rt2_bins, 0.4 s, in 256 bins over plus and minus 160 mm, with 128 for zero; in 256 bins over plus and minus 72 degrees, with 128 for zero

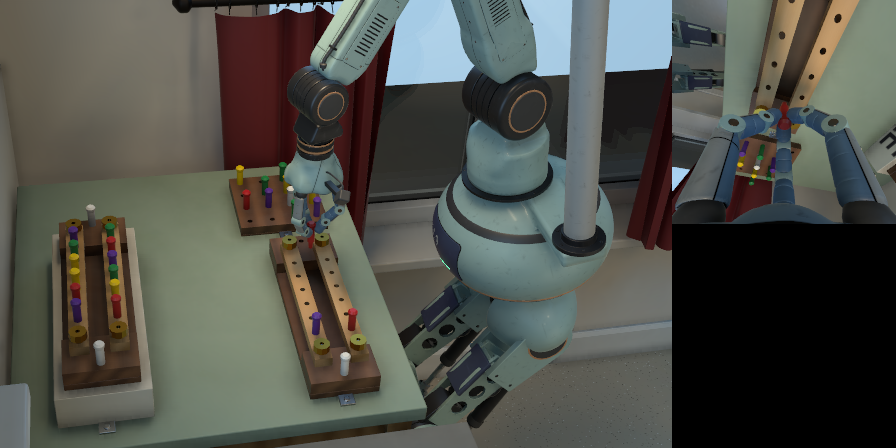R 329 99 120, 0 -1 -100, 98 -21 0, 7, tips 0 -11 145, 11 6 145, -9 5 146. Base. Camera 659 1476 1155, -21 -78 -59, -97 22 5

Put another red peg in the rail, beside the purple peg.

0 142 200 130 128 127 124 255 128 128 128 128 128 128 128 128 128 128 128 128
